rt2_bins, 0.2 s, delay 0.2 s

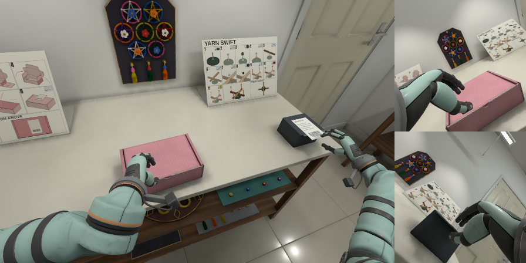R 420 -674 860, 83 -3 -56, 56 -2 83, 24, tips 13 21 104, 17 57 105, 3 58 105. L 450 -55 918, 33 -39 -86, -94 -4 -34, 30, tips 13 -18 105, 18 -61 105, 3 -60 105. Base. Head -22 34. Camera 170 -35 1321, 65 -31 -69, -37 -93 7

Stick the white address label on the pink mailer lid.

0 133 128 128 128 128 128 179 128 128 128 128 128 128 128 128 128 128 128 128 128 128 128 161 128 128 128 128 128 128 128 128 128 128 128 128 128 128
